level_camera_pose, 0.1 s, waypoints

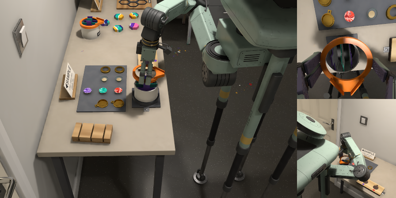R 7 760 956, -9 100 2, 6 -1 100, 104. Base. Camera 886, 2 69 73, 100 -2 0
R502690489491600502506499600104 B500500500

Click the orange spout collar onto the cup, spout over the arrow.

R503696486492600500498500600095
